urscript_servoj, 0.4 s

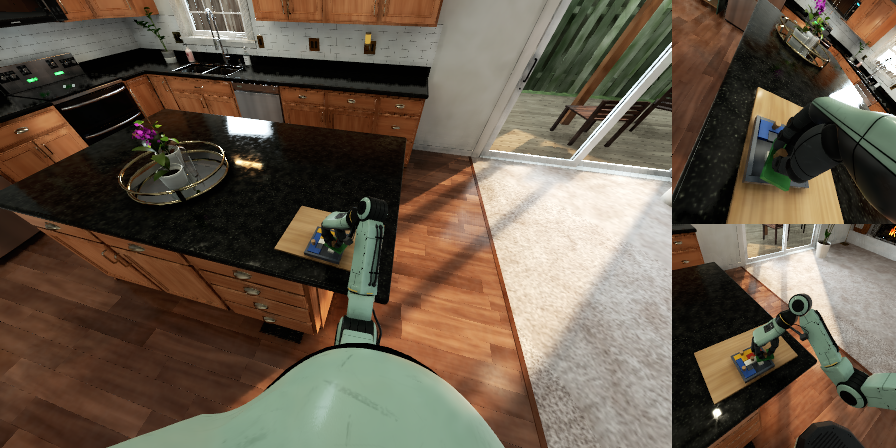R joints -6 25 102 34 -104 -47, 606 172 104, 0 1 -100, 38 92 1, 9, tips 20 42 148, 30 70 150, 8 69 150, -13 52 67. Torso joints 714. Base. Camera 106 22 779, 65 19 -74, 28 -96 0
servoj([-0.0972, 0.4281, 1.7819, 0.5911, -1.8194, -0.8125])
rq_move(236)
set_thumb([0.020, 0.042, 0.148])
set_index([0.030, 0.070, 0.150])
set_middle([0.008, 0.069, 0.150])
set_ring([-0.013, 0.052, 0.067])
set_torso([0.714])
set_base([0.000, 0.000, 0.0000])

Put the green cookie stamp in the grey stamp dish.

servoj([-0.1161, 0.4850, 1.6754, 0.6801, -1.9036, -1.0086])
rq_move(255)
set_thumb([0.021, 0.050, 0.146])
set_index([0.030, 0.066, 0.149])
set_middle([0.008, 0.065, 0.148])
set_ring([-0.013, 0.051, 0.067])
